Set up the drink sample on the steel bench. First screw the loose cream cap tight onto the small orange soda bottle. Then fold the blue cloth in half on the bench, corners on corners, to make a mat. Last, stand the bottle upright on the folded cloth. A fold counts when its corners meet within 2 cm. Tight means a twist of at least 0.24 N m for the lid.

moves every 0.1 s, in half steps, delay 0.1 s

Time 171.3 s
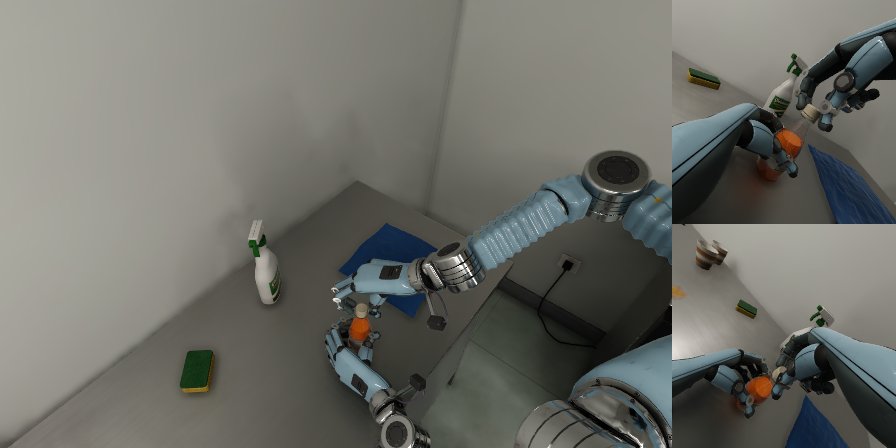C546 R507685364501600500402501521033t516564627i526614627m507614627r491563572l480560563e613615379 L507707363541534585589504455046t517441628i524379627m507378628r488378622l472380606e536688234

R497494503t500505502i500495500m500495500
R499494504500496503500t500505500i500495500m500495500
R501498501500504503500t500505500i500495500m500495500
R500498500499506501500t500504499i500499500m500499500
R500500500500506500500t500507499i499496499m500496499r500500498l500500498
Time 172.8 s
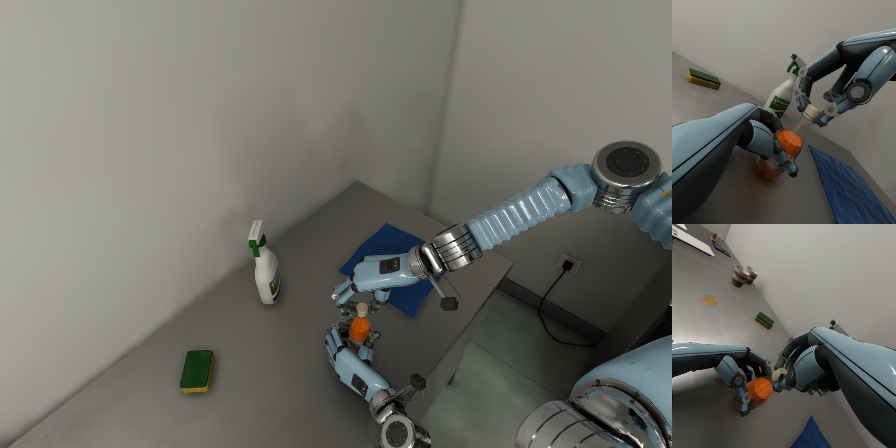C546 R507685364500600500401500512016t516573627i526606627m507606627r491561562l479561554e614616380 L507707363540534585589504456045t517440628i524379627m507378627r489379622l472380606e536688234

R501498499500536500500
R500498500500532500500r499501498l500501498
R501498499
hold
Rt506519492r499502499l501501499
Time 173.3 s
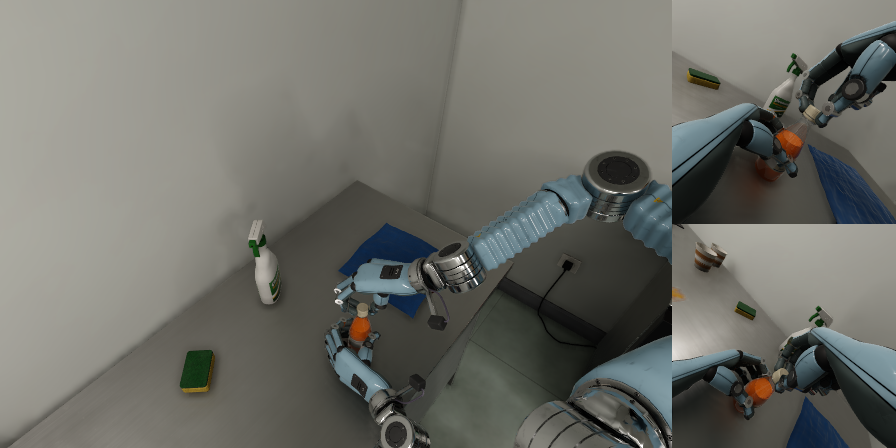C546 R507685364499600500406499535016t513573626i526605627m507606627r490563559l478562551e611618379 L507707362541534585589504455045t516440628i524379627m507378627r489379623l472380606e535688234

R500498500499502499500
hold
hold
R501496499501514499500
R501496499501526499500
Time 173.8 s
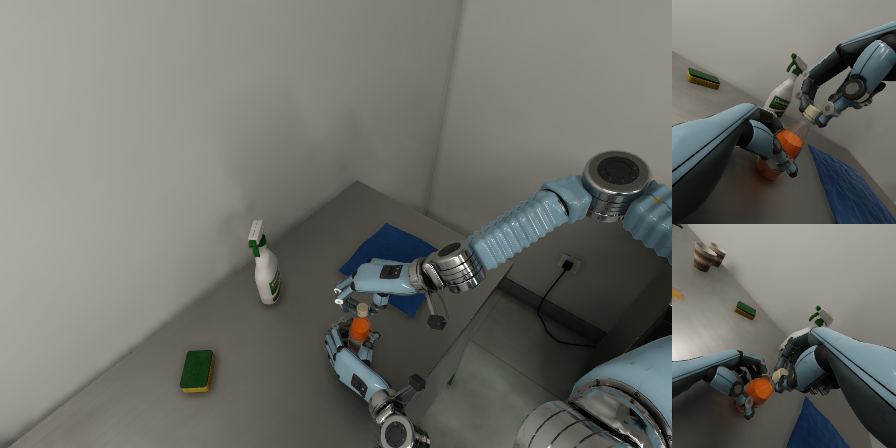C546 R507685364500600499407500536016t513573626i526605627m507606627r490564558l478563551e610619378 L507707363541534585589504455045t516440628i524379627m507378627r489379623l472380606e535688234

R501496499500520500500t507519493
hold
hold
hold
Rt509520492 L500498500500500500500
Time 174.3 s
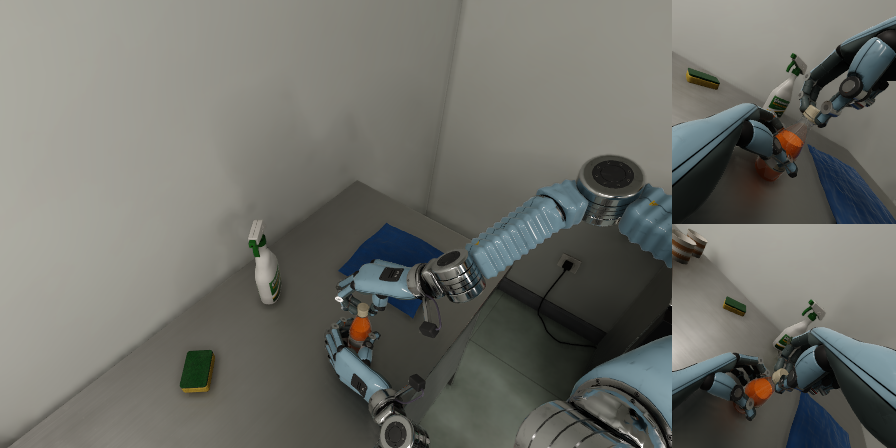C546 R507685364499600500411500546016t513572627i526604627m507606627r490564558l478563551e609619377 L507706362541534584589504455045t516440628i524379627m507378627r489378623l472380606e535688234

hold
hold
hold
Rt507517494i498490498m499489497 L501500499i500505500
Rt503507498i499496499m500495499l501500500 Lt500498500i500502500m500501500r500501500
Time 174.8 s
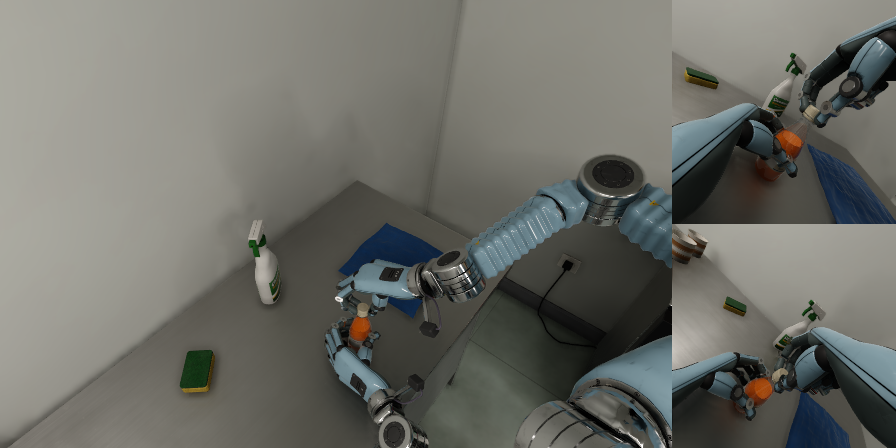C546 R507685364499600500411500546016t514572627i526604627m507606627r490564558l478563551e609619377 L507706363542534584589504454045t516440628i524379627m507378627r489378623l472380606e534687233

Rt500499500i500501500m500501500l500500501 L500502500500496500500t500501500i500499500m500499500r500499500l500499500
Rt500497500i500503500m500503500l499500500 Lt500503501i500497500m500497500r500497500l500497500
Rt500497502i500505500m500504500r501500500 Lt500505500i500495499m500495499r500495500l500495500
Rt502488499i500513500m500512500r501500502l501498503 Lt500514500i500488500m500488500r500490500l500487500
Rt503493499i499512500r501499509l501499504 Lt500516499i500488500m500490500r500490500
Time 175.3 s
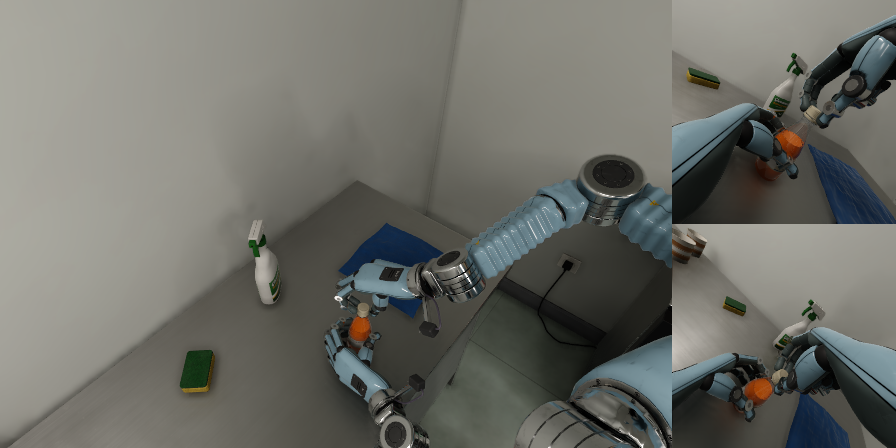C546 R507685364500600500411500546025t513568628i526608627m506610628r490564558l477563551e608619377 L506707362541534585589504455053t516444629i525375627m507374627r489374623l472376607e535688234

Rt503497499i499507500m500506500l502499508 Lt500510499i500493500m500494500
Rt502499498r500500504l501500503 Lt500503499l500495499
Rm500498500r500500503l502498505 Li500501500
Rr500500503l501499504
Rr499500503l501499504 Ll500499500
